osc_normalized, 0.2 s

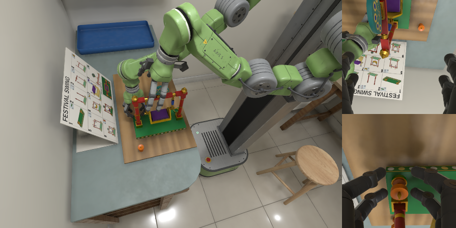R 643 -49 62, 0 17 -99, -100 -1 0, 35, tips 18 -26 146, 18 25 147, -18 26 147, -18 -26 147. L 592 61 348, 33 -8 -94, 0 100 -9, 126, tips 19 74 147, 18 -73 147, -18 -73 147, -18 73 147. Base. Camera 658 455 813, -21 -51 -84, -96 26 8

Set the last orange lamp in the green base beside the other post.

[-0.007, -0.047, 0.143, 0.000, 0.000, 0.000, 0.44, 0.000, 0.000, 0.000, 0.000, 0.000, 0.000, 0.000, 0.000, 0.000, 0.000, 0.000, 0.000, 0.063, 0.126, -0.031, 0.041, 0.074, 0.000, -0.85, -0.006, -0.077, 0.001, 0.000, 0.047, 0.001, 0.000, 0.051, 0.000, 0.000, -0.044, 0.000, 0.000, 0.000, 0.000]
